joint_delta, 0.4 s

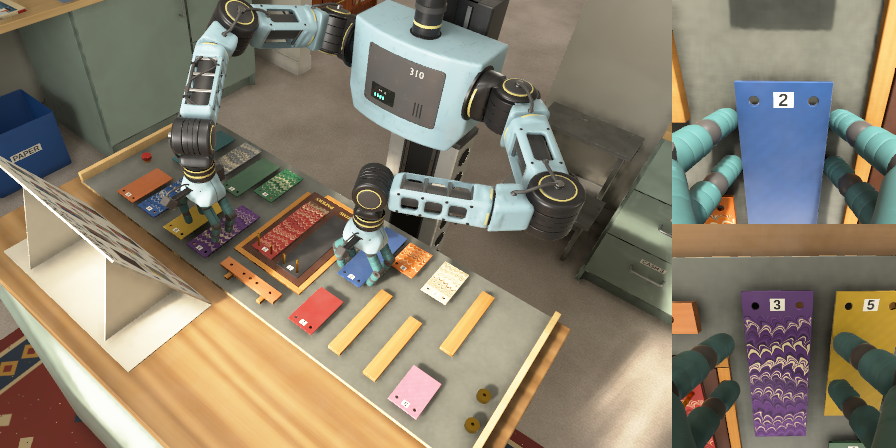R joints 109 20 -122 66 117 -75 127, 581 -145 66, 0 0 -100, 0 -100 0, 63, tips 19 -40 131, 19 40 131, -19 40 131, -19 -40 131. L joints 86 46 -92 112 -94 86 -23, 430 148 25, -1 0 -100, 1 -100 0, 57, tips 19 36 131, 19 -37 131, -19 -38 131, -19 37 131. Torso joints 656. Base. Camera 1044 506 862, -57 -40 -71, -63 78 6

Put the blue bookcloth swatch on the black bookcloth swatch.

R493491500499495510514501t500500500i500500500m500500500r500500500 L499500500498499498498483t500497500i500504500m500505500r500495500 B500500500
